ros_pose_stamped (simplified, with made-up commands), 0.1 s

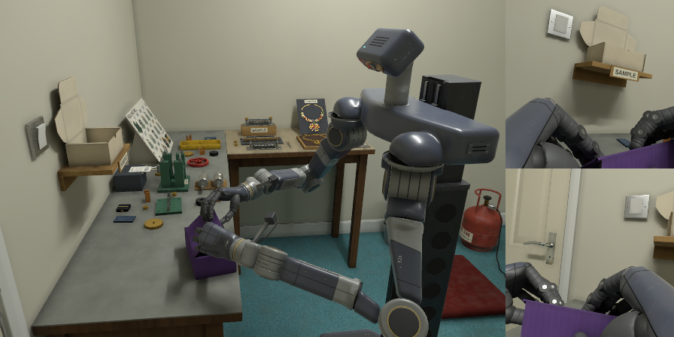R 518 -20 923, 41 70 -58, 78 7 62, 20, tips 18 34 121, 21 67 124, 5 70 124, -13 73 122, -28 78 109. L 545 39 917, 27 -86 -43, -84 1 -55, 4, tips 19 -29 124, 21 -46 124, 6 -49 125, -12 -51 121, -26 -49 109. Base. Camera 531 987 1466, -11 -93 -36, -99 12 0
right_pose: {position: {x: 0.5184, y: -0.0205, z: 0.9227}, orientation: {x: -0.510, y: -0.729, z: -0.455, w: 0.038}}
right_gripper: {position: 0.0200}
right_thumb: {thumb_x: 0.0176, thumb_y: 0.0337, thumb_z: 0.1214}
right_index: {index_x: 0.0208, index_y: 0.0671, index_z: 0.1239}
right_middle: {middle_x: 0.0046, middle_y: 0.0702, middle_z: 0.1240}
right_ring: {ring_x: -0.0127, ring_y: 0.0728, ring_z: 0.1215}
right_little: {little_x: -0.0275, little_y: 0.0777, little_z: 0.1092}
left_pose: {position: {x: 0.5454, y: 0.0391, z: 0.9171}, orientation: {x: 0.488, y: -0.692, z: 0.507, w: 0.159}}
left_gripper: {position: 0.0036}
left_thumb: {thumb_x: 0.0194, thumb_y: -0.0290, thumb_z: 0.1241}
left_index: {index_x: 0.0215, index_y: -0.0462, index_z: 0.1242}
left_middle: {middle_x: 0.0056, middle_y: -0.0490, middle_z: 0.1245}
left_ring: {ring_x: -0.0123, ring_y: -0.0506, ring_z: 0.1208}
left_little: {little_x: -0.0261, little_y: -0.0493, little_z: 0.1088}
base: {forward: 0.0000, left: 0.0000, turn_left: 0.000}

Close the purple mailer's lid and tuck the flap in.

right_pose: {position: {x: 0.5161, y: -0.0206, z: 0.9123}, orientation: {x: -0.505, y: -0.731, z: -0.457, w: 0.037}}
right_gripper: {position: 0.0020}
right_thumb: {thumb_x: 0.0176, thumb_y: 0.0507, thumb_z: 0.1154}
right_index: {index_x: 0.0208, index_y: 0.0517, index_z: 0.1199}
right_middle: {middle_x: 0.0046, middle_y: 0.0572, middle_z: 0.1210}
right_ring: {ring_x: -0.0117, ring_y: 0.0659, ring_z: 0.1195}
right_little: {little_x: -0.0275, little_y: 0.0757, little_z: 0.1092}
left_pose: {position: {x: 0.5407, y: 0.0379, z: 0.9060}, orientation: {x: 0.470, y: -0.698, z: 0.524, w: 0.135}}
left_gripper: {position: 0.0000}
left_thumb: {thumb_x: 0.0255, thumb_y: -0.0610, thumb_z: 0.1103}
left_index: {index_x: 0.0197, index_y: -0.0363, index_z: 0.1196}
left_middle: {middle_x: 0.0046, middle_y: -0.0417, middle_z: 0.1207}
left_ring: {ring_x: -0.0115, ring_y: -0.0450, ring_z: 0.1185}
left_little: {little_x: -0.0279, little_y: -0.0477, little_z: 0.1089}
base: {forward: 0.0002, left: -0.0002, turn_left: 0.000}
